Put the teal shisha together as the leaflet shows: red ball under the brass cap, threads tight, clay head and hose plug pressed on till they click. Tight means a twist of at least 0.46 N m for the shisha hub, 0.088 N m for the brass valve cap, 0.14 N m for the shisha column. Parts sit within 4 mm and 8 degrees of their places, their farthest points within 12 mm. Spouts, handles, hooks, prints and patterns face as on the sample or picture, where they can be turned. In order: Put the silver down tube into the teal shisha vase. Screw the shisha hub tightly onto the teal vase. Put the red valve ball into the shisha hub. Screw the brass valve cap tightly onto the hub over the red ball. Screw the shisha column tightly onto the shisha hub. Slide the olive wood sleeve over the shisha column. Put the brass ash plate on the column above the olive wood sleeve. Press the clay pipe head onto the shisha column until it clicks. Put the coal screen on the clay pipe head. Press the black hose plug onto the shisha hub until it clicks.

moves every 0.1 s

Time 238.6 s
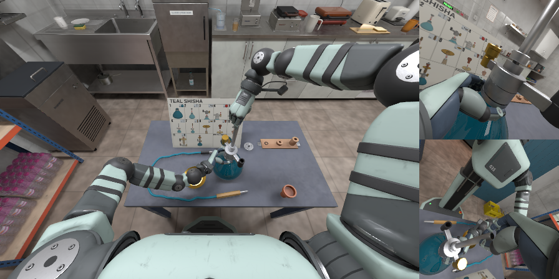C555 R526596334499600501430500428002t511530604i514552605m506537552r492536547e572525291 L525654334597522510510501400050t514490604i518430606m504424605r490415602e424613296 E500555

R502501497500551500500
R502501497500551500500t507515494
R502501497501552500500e527489471
R502501497501552500500
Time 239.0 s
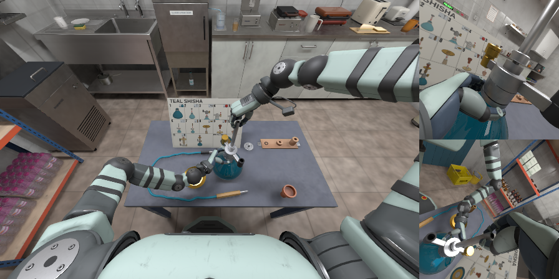C555 R526596334499600502400499496002t512530604i514553605m506537552r492536547e584520278 L525655335597522510510501400050t514489604i517430606m504424605r490415602e424613296 E500555

R502502497500552500500
R501502497500551500500
R501501497500551500500
R501501497500552499500
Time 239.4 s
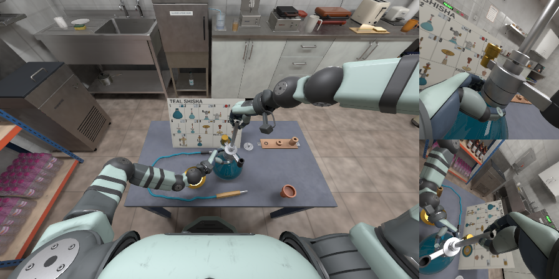C555 R525596334499600502426498567002t513531603i514553605m506537552r492536547e584514268 L525655335597522510510501400050t514489604i518430606m504424605r490415602e424613297 E500555

R501502497500552499500
R501502498500551499500t503513496i501483494
R501502498500551499500e445490503
R501502498500551499500
